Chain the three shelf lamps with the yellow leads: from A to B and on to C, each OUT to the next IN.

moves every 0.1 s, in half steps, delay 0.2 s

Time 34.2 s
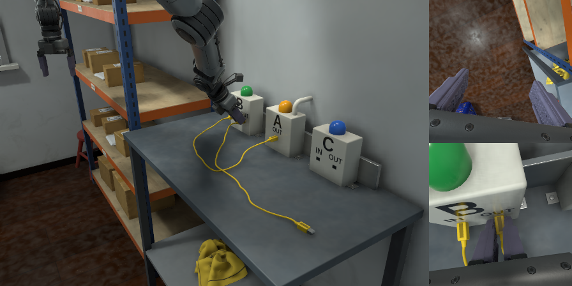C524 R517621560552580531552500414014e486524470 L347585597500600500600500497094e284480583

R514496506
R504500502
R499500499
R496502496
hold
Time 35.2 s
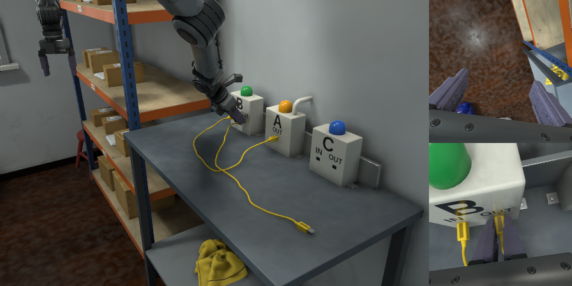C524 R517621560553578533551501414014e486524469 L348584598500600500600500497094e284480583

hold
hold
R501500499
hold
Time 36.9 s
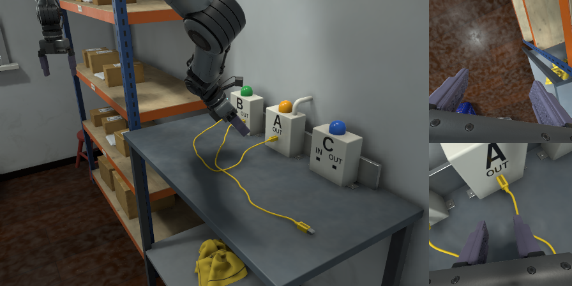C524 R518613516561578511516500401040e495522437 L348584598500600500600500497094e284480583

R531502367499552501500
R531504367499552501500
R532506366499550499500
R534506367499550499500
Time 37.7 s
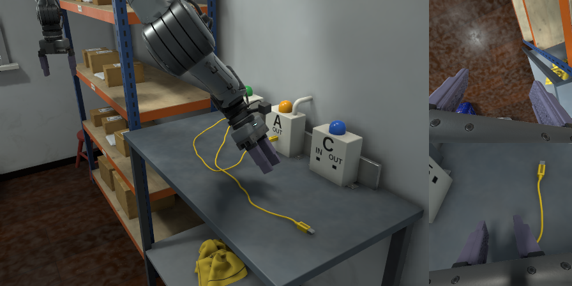C524 R532616457551579465444500417040e481524405 L348584598500600500600500497094e284480583

R529514398500530500500
R524514419500522500500
R522514437500518500500
R516514458
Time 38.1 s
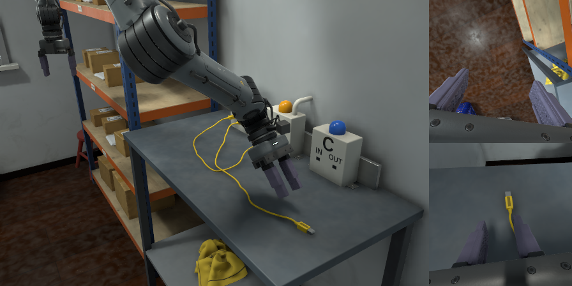C524 R539619433540579453424500435040e473525399 L348584598500600500600500497094e284480583

R511512477
R506506489499500499500
R503502497
hold
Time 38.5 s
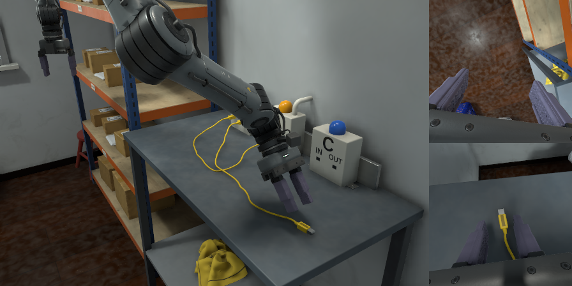C524 R542621424537578450420500440040e472525398 L348584598500600500600500497094e284480583

hold
R502518496500498500500
R503536492500496500500
R505542490500496500500
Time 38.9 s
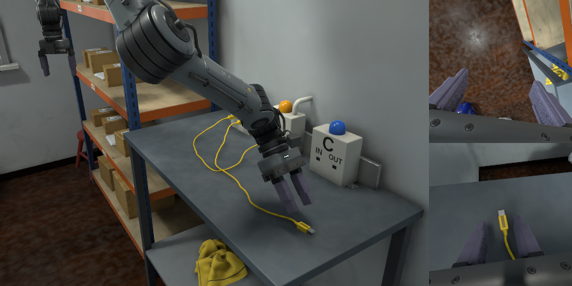C524 R542622424538578450420500440040e472525398 L348584598500600500600500497094e284480583

R506536492500496500500
R503526494
R502518496
hold
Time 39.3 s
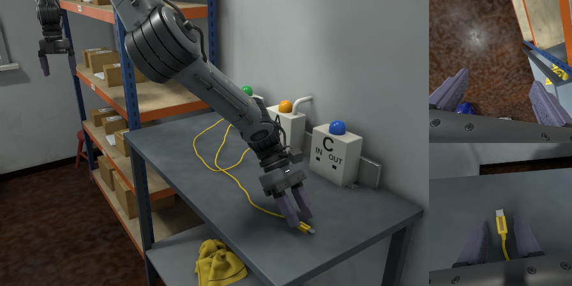C524 R543630422539578451422500437040e475526402 L348584598500600500600500497094e284480583

hold
R499500501500500500460
hold
hold
hold
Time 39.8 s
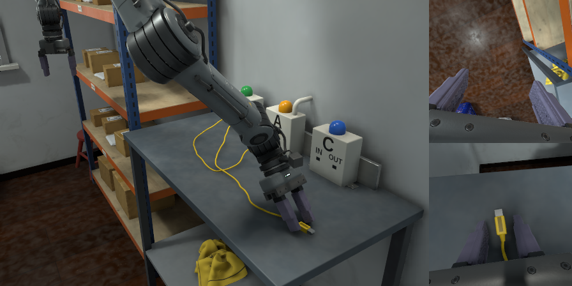C524 R543632422539578451422500437040e475527403 L348584598500600500600500497094e284480583

hold
hold
hold
hold
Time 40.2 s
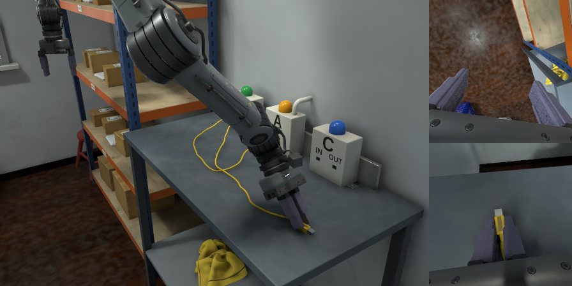C524 R543632422539578451422500437014e475527403 L348584598500600500600500497094e284480583

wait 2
R501482504500498500500e492496488
R502464509500494500500
R504454523500480500500
R506450543500464500500
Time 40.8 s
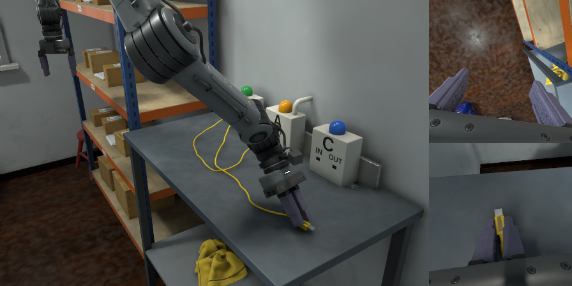C524 R543629423540578452423500436014e474526402 L348584598500600500600500497094e284480583

R507456561500452500500
R505466571501446501500
R506476575501444501500
R508484574500442500500
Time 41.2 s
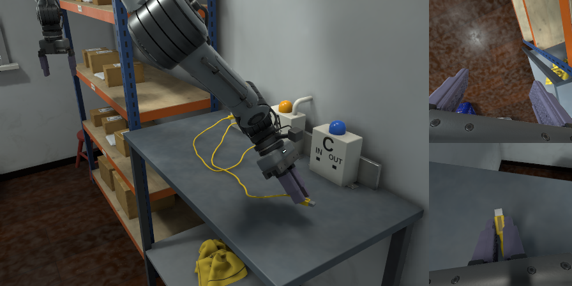C524 R544619433552578465444500417014e478519395 L348584598500600500600500497094e284480583

R508490574501442499500
R508494574501444499500
R509500576500444500500
R512504576500444500500
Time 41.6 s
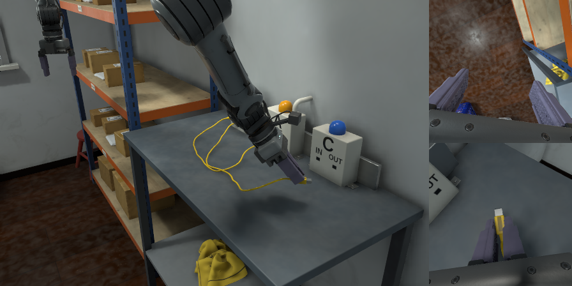C524 R546616450562578490485500401014e487510395 L348584598500600500600500497094e284480583

R513508574501446501500
R515510573501448501500
R518514565500454500500
R523516555500462500500
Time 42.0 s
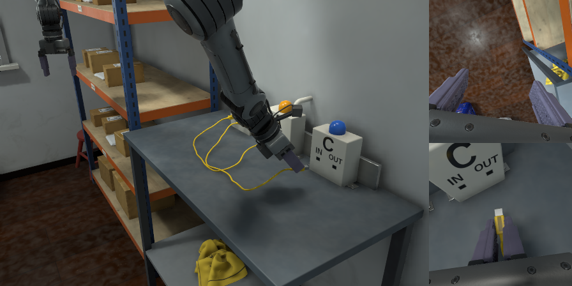C524 R548617466560578516526500403014e491509398 L348584598500600500600500497094e284480583

R525514542501474501500
R524510530501484501500
R520506517500492500500
R517502509
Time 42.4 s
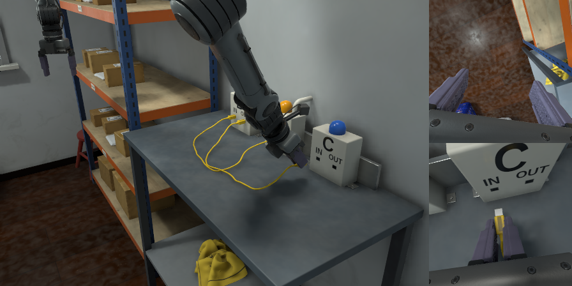C524 R553620477554578531550500413014e493512405 L348584598500600500600500497094e284480583

R512500505
R508500503
hold
hold
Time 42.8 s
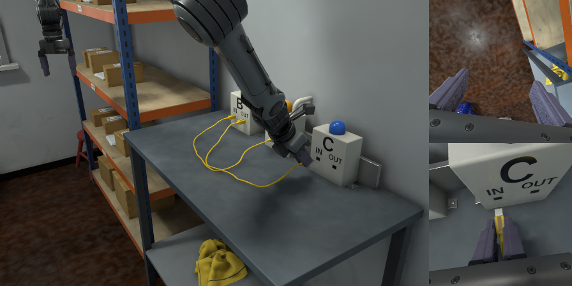C524 R557621479553578532552500414014e494513408 L348584598500600500600500497094e284480583

hold
R507500502
R512500505500498500500
R514498506
R512498505
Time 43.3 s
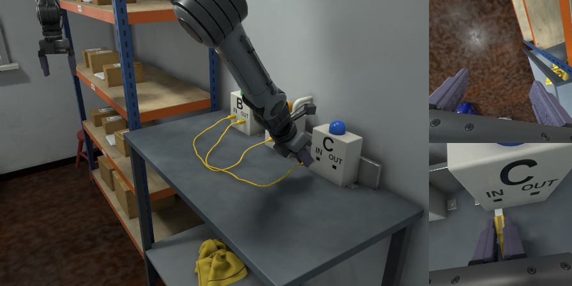C524 R558621480553578532552500414014e494513408 L348584598500600500600500497094e284480583

R512500505
R512500508
R514498509
R515498508
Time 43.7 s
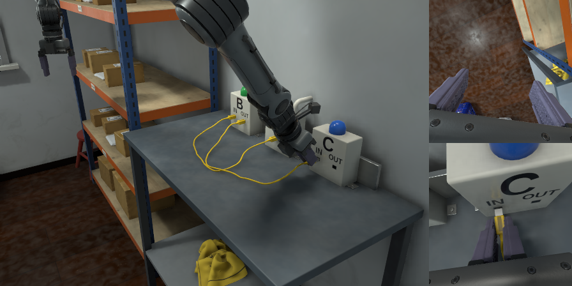C524 R561621481553578532552500415014e495514410 L348584598500600500600500497094e284480583

R521496511
R525494515
R526492517
R530492519
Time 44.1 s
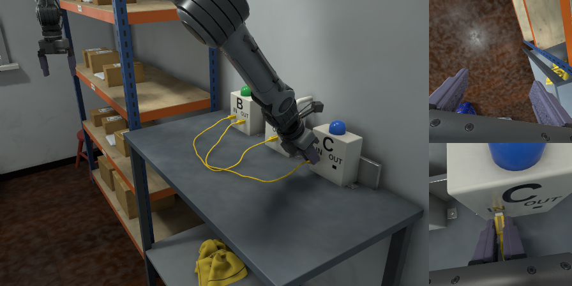C524 R562621482552579532552500415014e495514412 L347584597500600500600500497094e284480583

hold
hold
hold
R514494509
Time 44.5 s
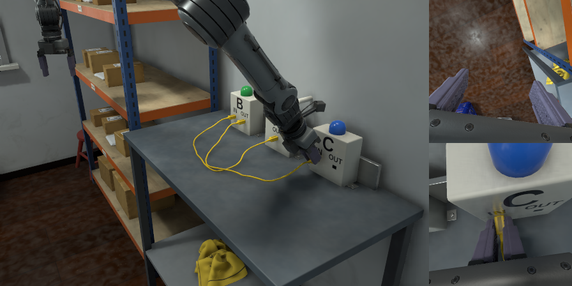C524 R563621483551580531552500415014e496514414 L347585597500600500600500497094e284480583

R504498502
R499500499
R496500498
hold
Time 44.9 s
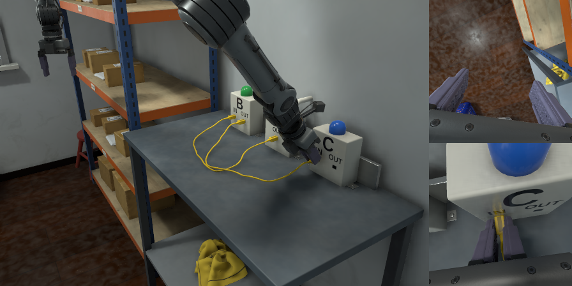C524 R563621483552579532552500415014e496515413 L348584598500600500600500497094e284480583

R496500498
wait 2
R497500500500500500526
R499500501
hold
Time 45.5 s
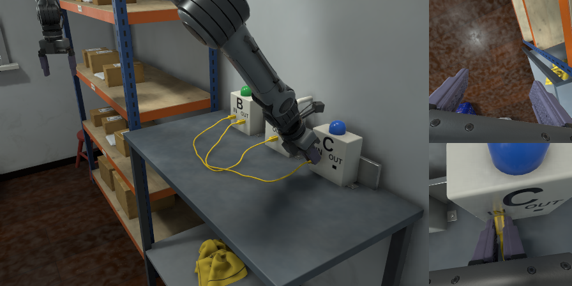C524 R563621483553578532552500415014e495515413 L348584598500600500600500497094e284480583

hold
hold
hold
R501500499
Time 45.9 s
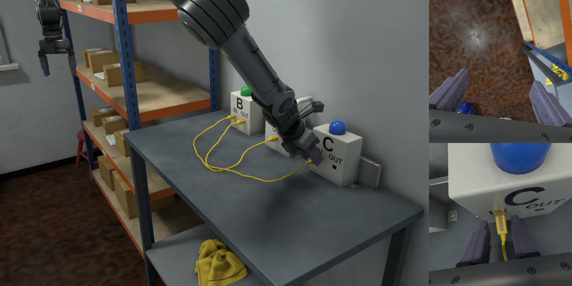C524 R563621483553578532552500415040e495515413 L348584598500600500600500497094e284480583

hold
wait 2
R490490495
R479478486
R466466477
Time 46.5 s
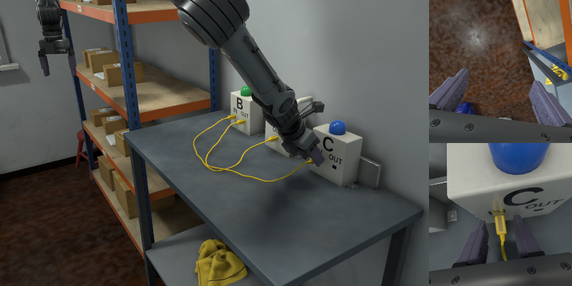C524 R563621483553578532552500415040e495515413 L348584598500600500600500497094e284480583

R455456471
R445446466
R440440463
R441442464
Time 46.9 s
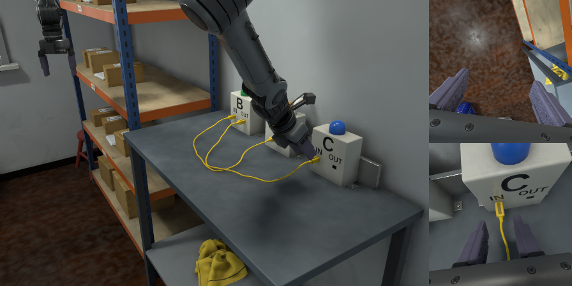C524 R555612477553578532552500415040e496508404 L348584598500600500600500497094e284480583

R448448469
R457456474
R466464480
R477476486
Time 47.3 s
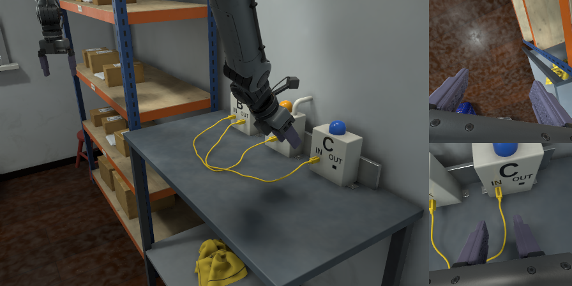C524 R542600470553578532552500415040e497493393 L348584598500600500600500497094e284480583

R486484491
R494492497
hold
hold
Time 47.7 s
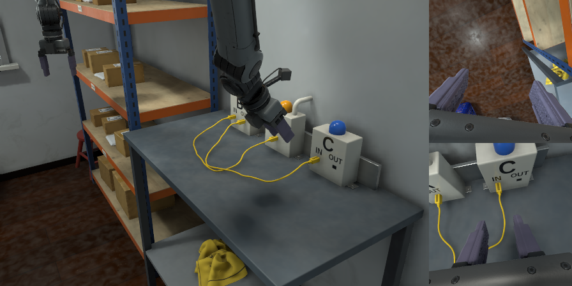C524 R538595467553579532552500415040e498485390 L348584598500600500600500497094e284480583

R500500500
hold
hold
hold
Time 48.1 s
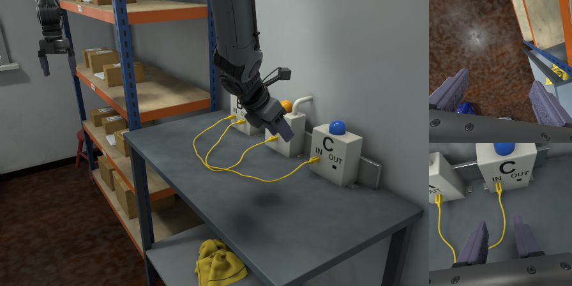C524 R537595467553578532552500415040e498485389 L348584598500600500600500497094e284480583

hold
hold
hold
hold
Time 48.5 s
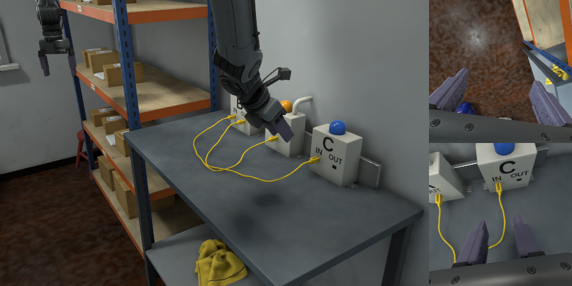C524 R537595467553578532552500415040e498485389 L348584598500600500600500497094e284480583

done
